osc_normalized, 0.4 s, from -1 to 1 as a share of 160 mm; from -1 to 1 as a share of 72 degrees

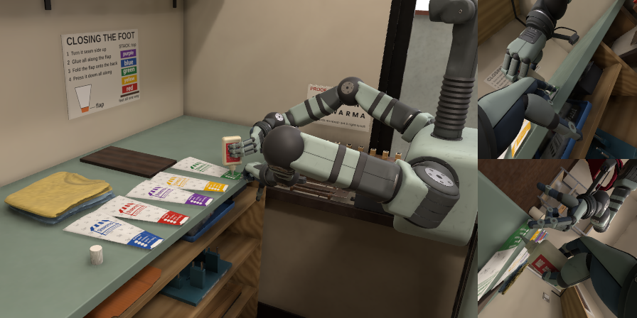R 623 -36 880, 73 63 -26, -66 76 1, 23, tips 12 18 105, 18 54 106, 3 53 106, -11 53 103. L 552 -29 788, 44 -26 -86, -73 45 -51, 60, tips 12 10 103, 13 -88 104, 5 -37 63, -9 -34 55. Base. Camera 78 1109 1331, 39 -85 -35, -90 -43 4

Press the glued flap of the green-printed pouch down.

[0.000, 0.000, 0.000, 0.000, 0.000, 0.000, 0.80, 0.000, 0.000, 0.000, 0.000, 0.000, 0.000, 0.000, 0.000, 0.000, 0.000, 0.000, 0.000, 0.002, 0.017, -0.053, 0.000, 0.000, 0.000, -0.49, 0.000, 0.000, 0.000, 0.000, 0.000, 0.000, 0.000, 0.000, 0.000, 0.000, 0.000, 0.000, 0.000, 0.000, 0.000]
